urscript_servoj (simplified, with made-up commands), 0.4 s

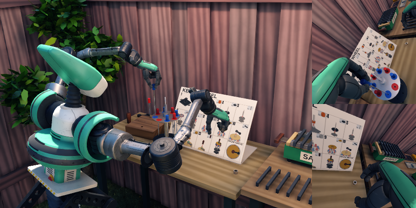R joints 111 84 -80 108 -103 75 -132, 541 -393 241, 5 16 -99, 94 -34 0, 45, tips 15 17 124, 24 76 125, 7 77 125, -10 40 66, -21 39 60. L joints 149 28 -101 98 103 -65 43, 505 -31 381, 9 -2 -100, -86 50 -9, 7, tips 13 -38 124, 22 -57 126, 6 -62 127, -10 -40 66, -22 -39 59. Torso joints 168. Base. Camera -529 -1230 888, 61 70 -36, 74 -67 -5
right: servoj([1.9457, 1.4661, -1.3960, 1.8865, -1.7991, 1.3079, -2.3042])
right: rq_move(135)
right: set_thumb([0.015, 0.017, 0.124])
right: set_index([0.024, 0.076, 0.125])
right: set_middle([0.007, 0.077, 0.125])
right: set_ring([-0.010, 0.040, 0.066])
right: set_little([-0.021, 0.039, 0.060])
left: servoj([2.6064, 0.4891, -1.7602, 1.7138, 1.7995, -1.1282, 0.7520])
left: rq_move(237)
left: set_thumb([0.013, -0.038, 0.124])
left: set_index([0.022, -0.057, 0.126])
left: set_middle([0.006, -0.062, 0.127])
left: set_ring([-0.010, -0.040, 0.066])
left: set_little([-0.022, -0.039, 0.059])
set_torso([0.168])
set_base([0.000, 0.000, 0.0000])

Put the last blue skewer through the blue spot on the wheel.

right: servoj([1.9456, 1.4651, -1.3962, 1.8859, -1.7994, 1.3081, -2.3039])
right: rq_move(137)
right: set_thumb([0.015, 0.016, 0.124])
right: set_index([0.024, 0.076, 0.126])
left: servoj([2.5920, 0.4980, -1.7727, 1.7447, 1.7736, -1.1065, 0.7753])
left: rq_move(255)
left: set_thumb([0.014, -0.051, 0.120])
left: set_index([0.022, -0.052, 0.125])
left: set_middle([0.006, -0.054, 0.124])
left: set_little([-0.021, -0.040, 0.059])
set_base([0.000, 0.000, 0.0002])
